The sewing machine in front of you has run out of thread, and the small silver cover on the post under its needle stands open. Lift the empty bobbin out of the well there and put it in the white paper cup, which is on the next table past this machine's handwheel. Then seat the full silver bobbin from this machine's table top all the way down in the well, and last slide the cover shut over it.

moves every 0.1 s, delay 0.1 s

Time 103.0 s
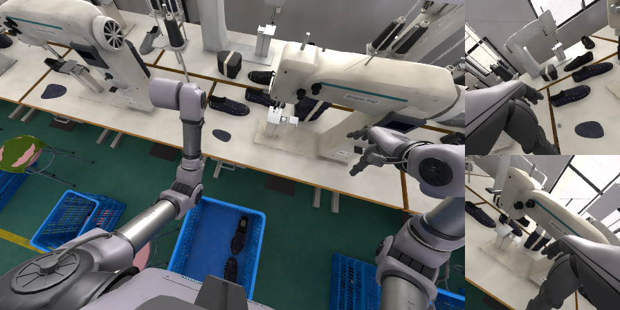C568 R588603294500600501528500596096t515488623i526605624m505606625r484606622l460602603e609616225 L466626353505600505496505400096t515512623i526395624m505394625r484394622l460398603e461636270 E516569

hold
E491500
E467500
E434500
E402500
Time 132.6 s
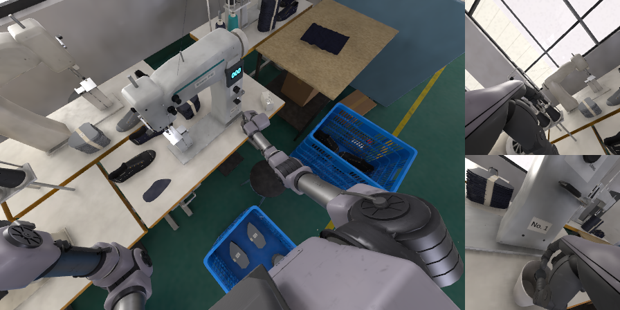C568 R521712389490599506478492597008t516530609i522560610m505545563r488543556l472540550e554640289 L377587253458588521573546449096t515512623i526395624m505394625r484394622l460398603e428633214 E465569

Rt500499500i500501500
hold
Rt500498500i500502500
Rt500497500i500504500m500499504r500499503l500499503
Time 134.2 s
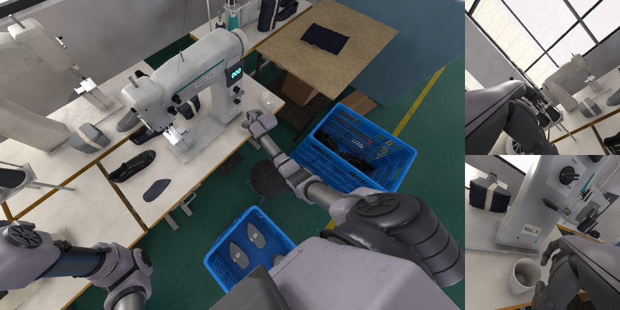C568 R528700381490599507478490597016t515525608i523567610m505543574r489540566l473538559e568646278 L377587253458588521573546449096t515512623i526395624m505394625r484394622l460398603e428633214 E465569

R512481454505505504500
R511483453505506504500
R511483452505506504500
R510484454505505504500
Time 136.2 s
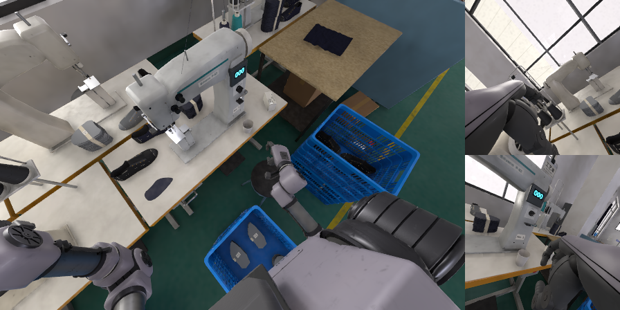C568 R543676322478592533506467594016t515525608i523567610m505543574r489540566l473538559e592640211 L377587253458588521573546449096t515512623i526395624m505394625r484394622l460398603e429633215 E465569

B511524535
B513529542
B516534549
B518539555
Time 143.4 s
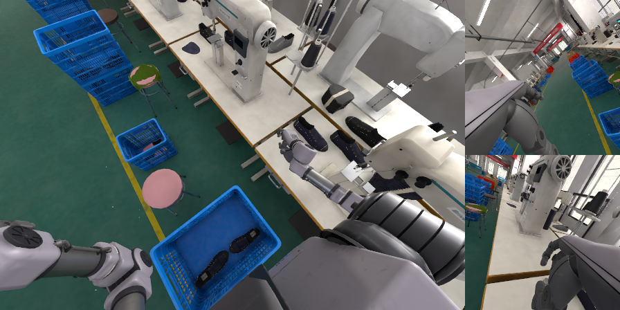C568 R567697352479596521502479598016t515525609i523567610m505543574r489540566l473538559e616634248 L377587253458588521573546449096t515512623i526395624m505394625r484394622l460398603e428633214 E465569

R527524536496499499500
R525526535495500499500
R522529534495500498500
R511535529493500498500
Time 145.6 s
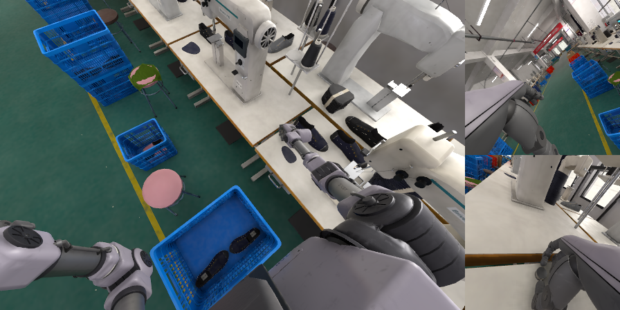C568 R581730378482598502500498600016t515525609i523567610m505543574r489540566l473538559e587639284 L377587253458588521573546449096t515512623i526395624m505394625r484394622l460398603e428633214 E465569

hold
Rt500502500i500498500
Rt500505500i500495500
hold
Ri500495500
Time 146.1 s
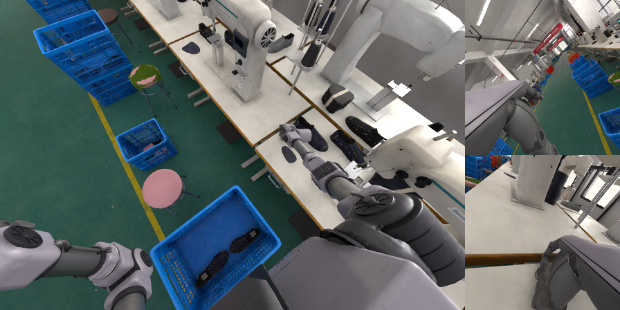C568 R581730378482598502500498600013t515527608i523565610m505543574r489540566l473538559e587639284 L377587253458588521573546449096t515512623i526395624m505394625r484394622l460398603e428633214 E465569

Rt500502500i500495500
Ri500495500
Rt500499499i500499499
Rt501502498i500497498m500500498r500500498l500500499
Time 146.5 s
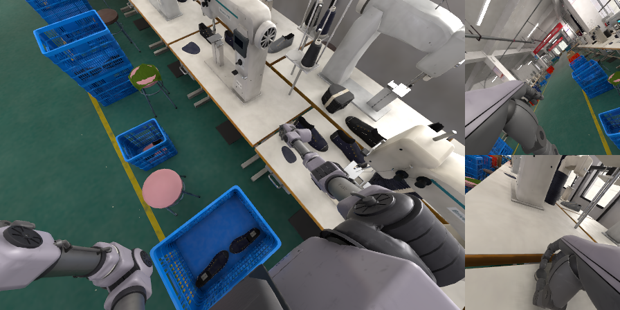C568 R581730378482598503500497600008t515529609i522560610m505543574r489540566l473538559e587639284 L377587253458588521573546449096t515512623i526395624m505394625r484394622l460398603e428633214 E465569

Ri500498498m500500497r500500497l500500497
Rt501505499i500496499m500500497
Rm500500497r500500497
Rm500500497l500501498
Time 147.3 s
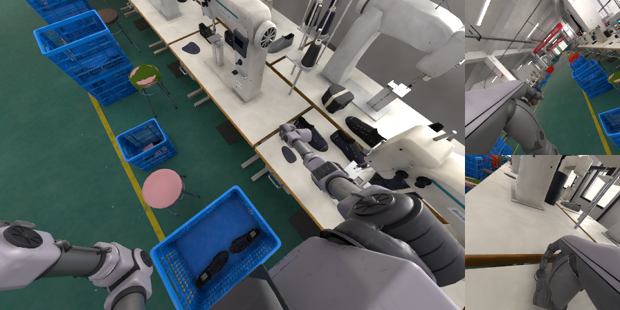C568 R581730378482598503500497600008t516529608i522560610m505544568r488541560l473539555e587639284 L377587253458588521573546449096t515512623i526395624m505394625r484394622l460398603e428633214 E465569

R499478498501500500500t500506498i499494498m500500499l500500499
R496472494
R488471482503500501500t501507498i500493497m500500498r500501498l500501498
R482472472504501501500t501508497i499492495m500500497l500501498
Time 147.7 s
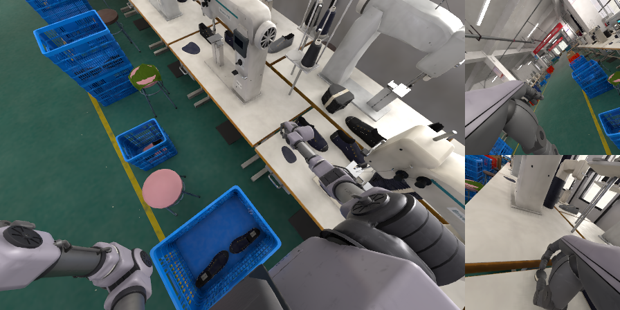C568 R580721377482598503500497600008t515529608i522560610m505544567r488541560l473539554e596639277 L377587253458588521573546449096t515512623i526395624m505394625r484394622l460398603e428633214 E465569

R477473465505501501500
R476473465506500501500m500501498r500501498l500501498
R475472465506500502500
R476474465505501502500
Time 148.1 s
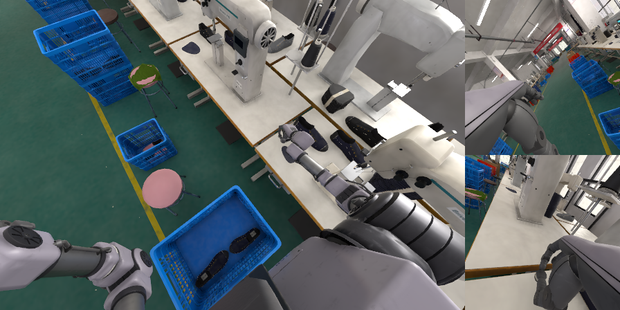C568 R571708363482598511501489599008t515530608i522560610m505544564r488542557l472540552e607639261 L377587253458588521573546449096t515512623i526395624m505394625r484394622l460398603e428633214 E465569

R476474464505501502500
R476474464505501502500
R476474465505500501500
R475473465506500501500
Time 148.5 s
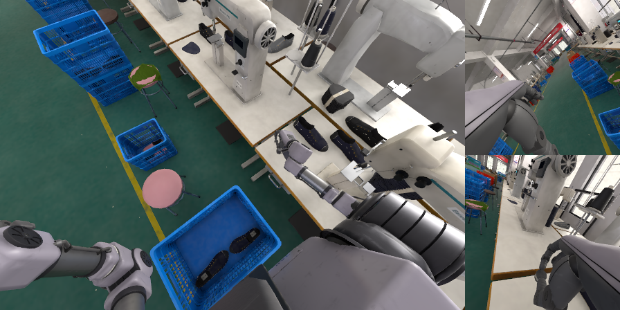C568 R561696348480596519504481598008t515530608i522560610m505545563r488543556l472540551e611638246 L377587253458588521573546449096t515512623i526395624m505394625r484394622l460398603e428633214 E465569

R476474464506501501500
R476474464505501501500
R477474466505500501500
R479476469505500501500
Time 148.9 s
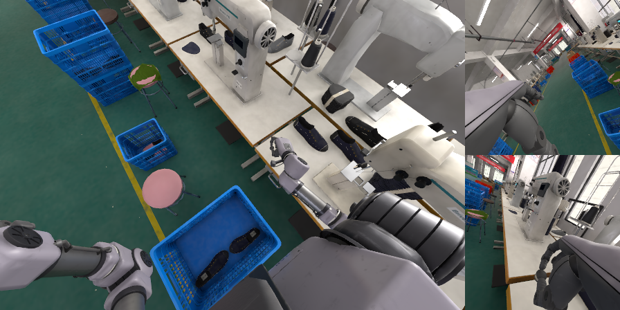C568 R551684333479594528505472596008t515530608i522560610m505545563r488543556l472540551e604640228 L377587253458588521573546449096t515512623i526395624m505394625r484394622l460398603e428633214 E465569

R484483477503500501500
R489489485502500501500
R495494494
hold
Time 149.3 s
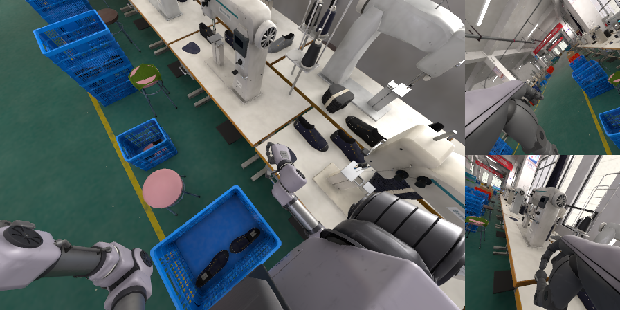C568 R543676323479592533506467594008t515530608i522560610m505545563r488543556l472540551e592640212 L377587253458588521573546449096t515512623i526395624m505394625r484394622l460398603e428633214 E465569

hold
R500501500
B499500499
B496500491
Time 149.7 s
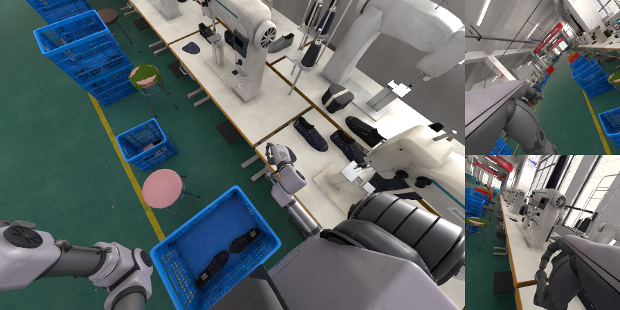C568 R543676322478592534506467594008t515530608i522560610m505545563r488543556l472540551e591640211 L377587253458588521573546449096t515512623i526395624m505394625r484394622l460398603e428633214 E465569

B490500477
B483500462
B477500449
B472501438
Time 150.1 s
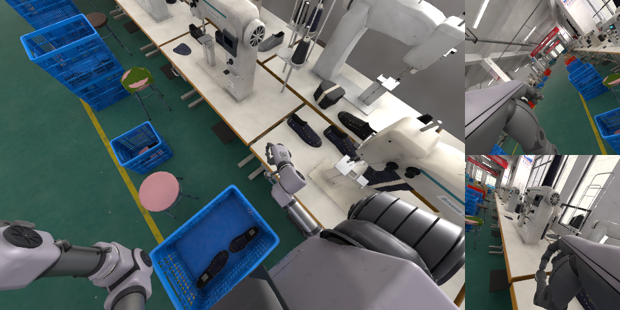C568 R543676322478592534506467594008t515530608i522560610m505545563r488543556l472540551e592640211 L376587253458588521573546449096t515512623i526395624m505394625r484394622l460398603e428633214 E465569

Rt502508498i499491495m500500499 B469501431
B469501430
B471501433
B474501440
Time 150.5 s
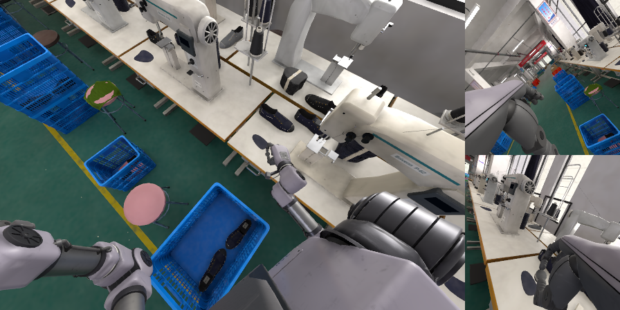C568 R543676322478592533506467594008t515529609i522559610m505545563r488543556l472540551e592640212 L377587253458589521573546449096t515512623i526395624m505394625r484394622l460398603e428633214 E465569

B478501450
B484501463
B491500480
hold
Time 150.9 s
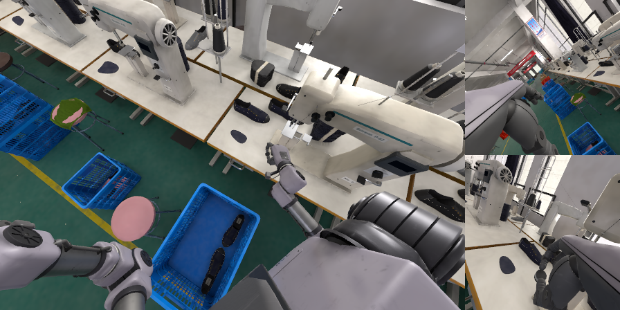C568 R543676322478592533506467594008t515529609i522559610m505545562r488543556l472540551e592640212 L377587253458589521573546449096t515512623i526395624m505394625r484394622l460398603e428633214 E465569

hold
hold
hold
hold
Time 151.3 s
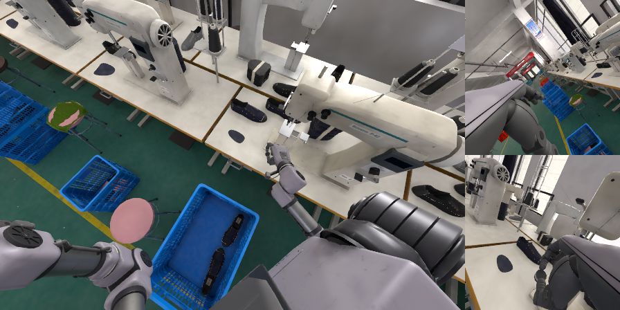C568 R543676322478592534506467594008t515529609i522559610m505545562r488543556l472540551e592640212 L377587253458588521573546449096t515512623i526395624m505394625r484394622l460398603e428633214 E465569

hold
R504501501499503500500
R510502501498506500500
R518503502496510501500
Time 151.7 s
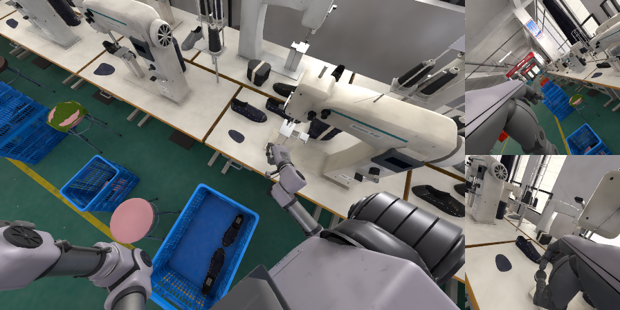C568 R544676322479592533509468594008t515529609i522559610m505545562r488543556l472540551e592640212 L377587253458588521573546449096t515512623i526395624m505394625r484394622l460398603e428633214 E465569

R524505503495514501500
R527505504494517501500
R527505503494518501500
R527505503494517500500
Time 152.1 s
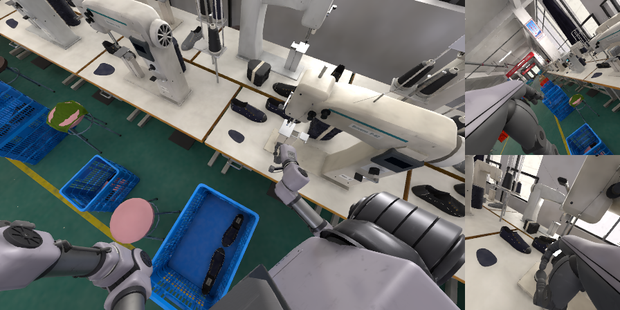C568 R555678323484594530529476592008t515529609i522559610m505545562r488543556l472540551e598640216 L377587253458588521573546449096t515512623i526395624m505394625r484394622l460398603e428633214 E465569

R529506505494517500500
R531506511493517501500
R533506519492516501500
R532504531493511501500
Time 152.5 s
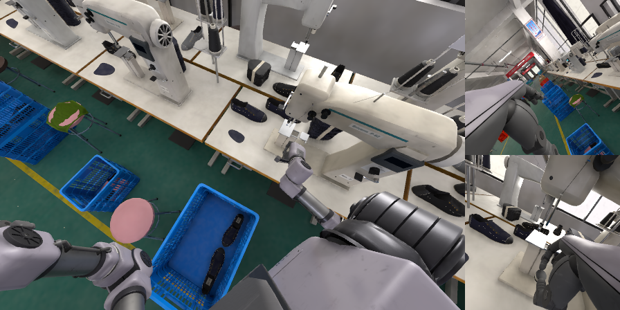C568 R568681327489597524552485584008t515529609i522559610m505545562r488543556l472540551e606638225 L377587253458588521573546449096t515512623i526395624m505394625r484394622l460398603e428633214 E465569

R529503541493506502500
R526501545494503502500
R521500543495501502500
R517502535
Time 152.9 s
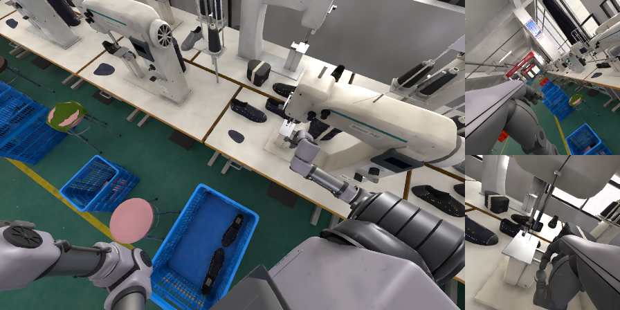C568 R580682344488598515560495580008t515529609i522559610m505545562r488543556l472540551e622629250 L377587253458588521573546449096t515512623i526395624m505394625r484394622l460398603e428633214 E465569

R513502527499500500500
R510504520
R508503516
R504502508
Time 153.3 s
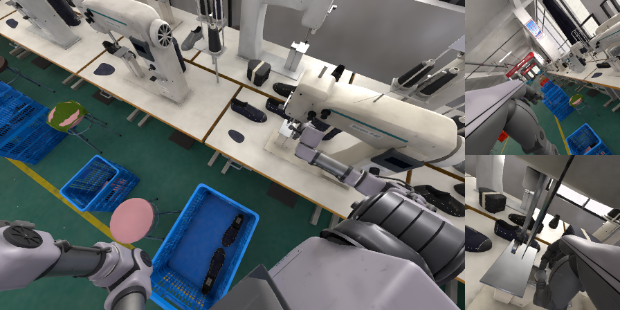C568 R586684355487598513560497580008t515529609i522559610m505545562r488543556l472540551e626623262 L377587253458588521573546449096t515512623i526395624m505394625r484394622l460398603e428633214 E465569

R501500502
R500500500
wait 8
R500501500
R500504501
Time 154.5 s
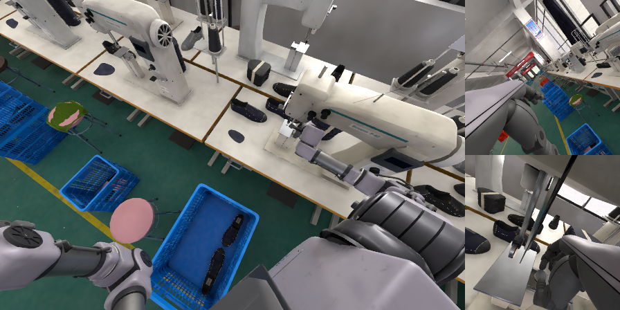C568 R587684357487598513560497580008t515529609i522559610m505545562r488543556l472540551e625623264 L377587253458588521573546449096t515512623i526395624m505394625r484394622l460398603e428633214 E465569

R500506501
R500506500
R500505500
R500505500
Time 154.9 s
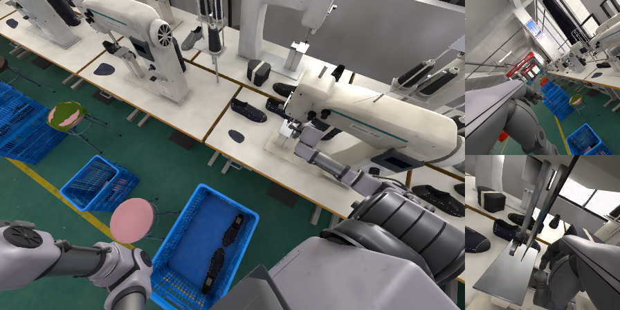C568 R587686357487598513560497580008t515529609i522559610m505545562r488543556l472540551e624625263 L377587253458588521573546449096t515512623i526395624m505394625r484394622l460398603e428633214 E465569

R500506500
R500506500
R500500500
hold
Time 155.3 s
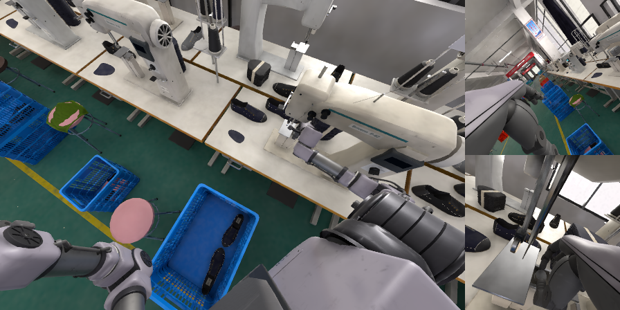C568 R587688357487598513560497580008t515529609i522559610m505545562r488543556l472540551e622627262 L377587253458588521573546449096t515512623i526395624m505394625r484394622l460398603e428633214 E465569

hold
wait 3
Rt502508497i499492495
Rt501504499i500496498
Rt499500500i500500501
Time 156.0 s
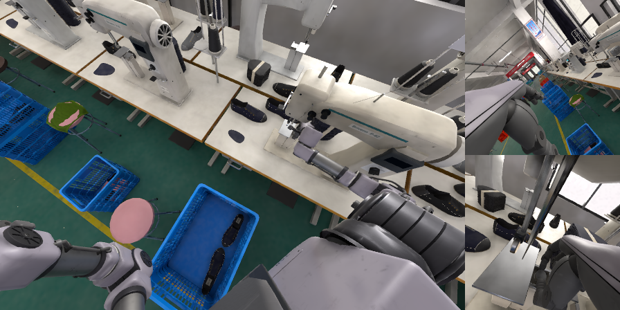C568 R587687357487598513560497580008t515529609i522559610m505545562r488543556l472540551e622626262 L377587253458588521573546449096t515512623i526395624m505394625r484394622l460398603e428633214 E465569

Rt500499500i500501500
hold
Rt500498500i500502499
Rt500498500i500502500
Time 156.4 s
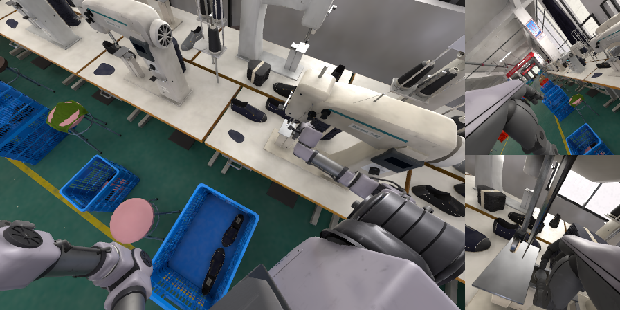C568 R587688357487598513560497580009t515528609i522560610m505545562r488543556l472540551e622627262 L377587253458588521573546449096t515512623i526395624m505394625r484394622l460398603e428633214 E465569

Rt500495500i500506500m500499502r500499501l500499501
Ri501507500m500499505r500499505l500499504
Rt500498500m500500506r500497506l501497506
Ri500502500m500500506r500498507l501498506
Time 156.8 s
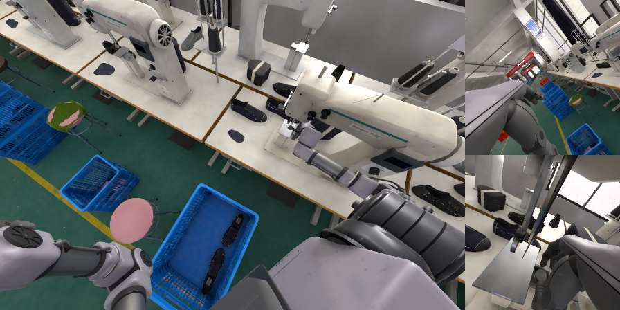C568 R587688357487598513560497580016t515524609i523567610m505544566r488542559l472539553e622627262 L377587253458588521573546449096t515512623i526395624m505394625r484394622l460398603e428633214 E465569

R500496500t500501500m500500506r500499505l500499504
R500490500m500499505
R504488497502501499500r500500502l500500501
R509488493505502498500l500500501
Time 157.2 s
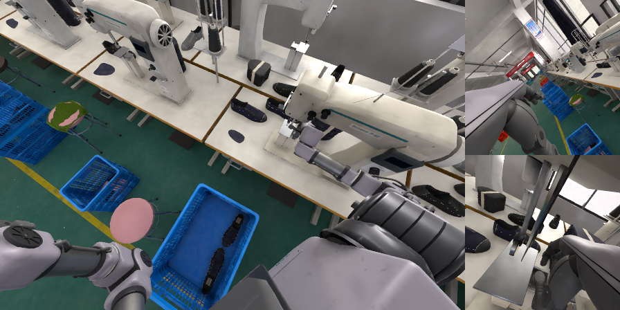C568 R587685357487598514560497580016t515525609i523568610m505544573r489540565l473538558e624625263 L377587253458588521573546449096t515512623i526395624m505394625r484394622l460398603e428633214 E465569

R516491486508502497500m500500501
R522494481512503495500
R525497479514504494500
R525498477515504494500
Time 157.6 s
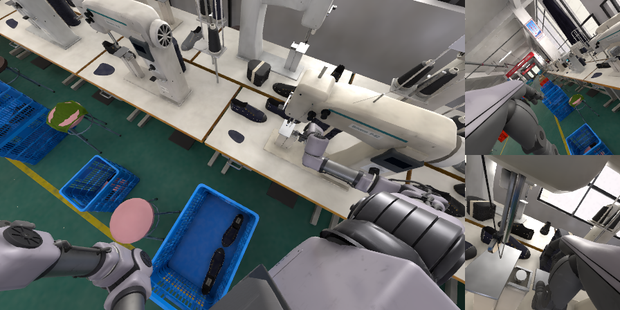C568 R595681351494596528563482576016t515525609i523567610m505544574r489540566l473538559e632616259 L377587253459589521573546449096t515512623i526395624m505394625r484394622l460398603e428633214 E465569

R522502481512504495500
R518509486509503496500
R510515492
R506516495502501499500
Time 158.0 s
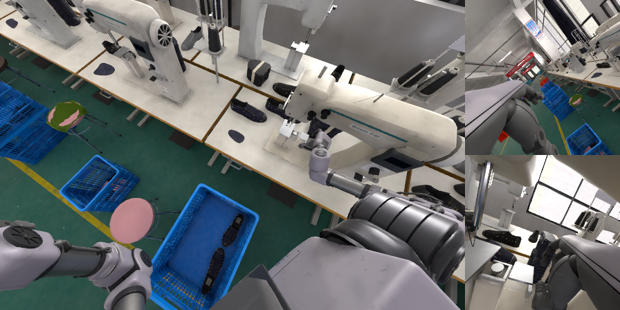C568 R604683344503590543564465569016t515525609i523567610m505544574r489540566l473538559e634615250 L377587253458588521573546449096t515512623i526395624m505394625r484394622l460398603e428633214 E465569

R502511499
R501505500500500500500
R500501500
hold
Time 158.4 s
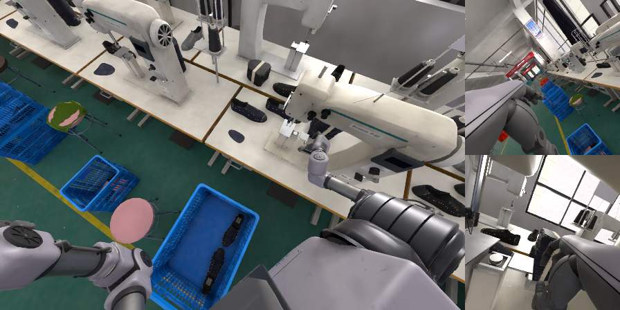C568 R605687344503590544564465568016t515525609i523567610m505544574r489540566l473538559e632619246 L377587253458588521573546449096t515512623i526395624m505394625r484394622l460398603e428633214 E465569

hold
R497500502
R492500504
R488500506
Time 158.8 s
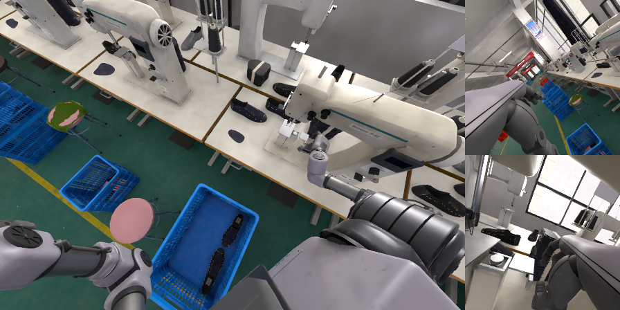C568 R604687344503590544564465568016t515525609i523567610m505544574r489540566l473538559e631619246 L377587253458588521573546449096t515512623i526395624m505394625r484394622l460398603e428633214 E465569

R487500508
R486500509t502500500
R481499511t503499500
R480499512t504499500
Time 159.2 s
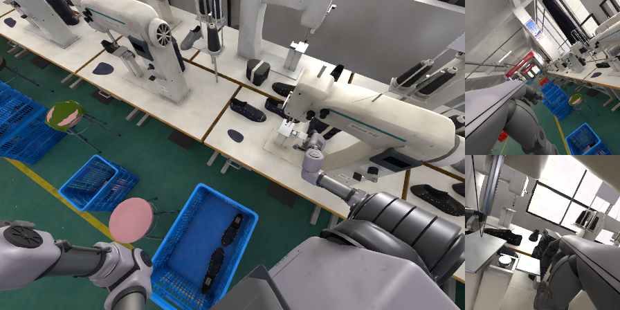C568 R600687346504590543565465568015t513526608i523568610m505544574r489540566l473538559e626625246 L377588253459589521573546449096t515512623i526395624m505394625r484394622l460398603e428633214 E465569

R484499510
R489499507t505499500
R490499507
R490499507t505498501
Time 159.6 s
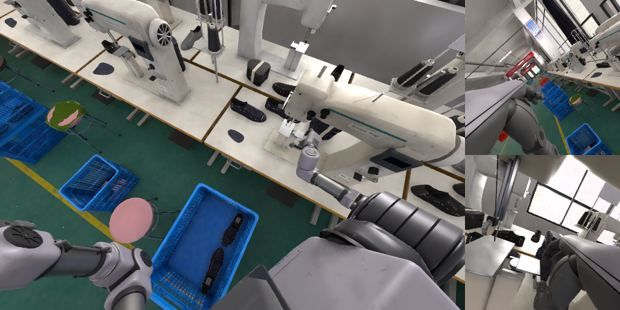C568 R596687348503590543564465568015t513526608i523568610m505544574r489540566l473538559e622629246 L377588253459589521573546449096t515512623i526395624m505394625r484394622l460398603e428633214 E465569

R491499506t506498501
R492499505
R492499505
R491499505t507499501
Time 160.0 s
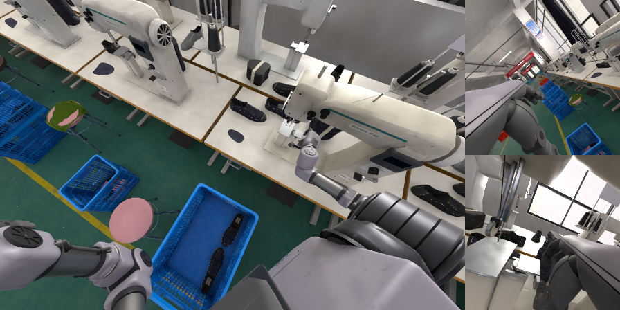C568 R595687349503590543564465568015t514526608i523567609m505544574r489540566l473538559e621630246 L377588253459589521573546449096t515512623i526395624m505394625r484394622l460398603e428633214 E465569

R491499505
R492499505
R492499505t508498502
R492499506
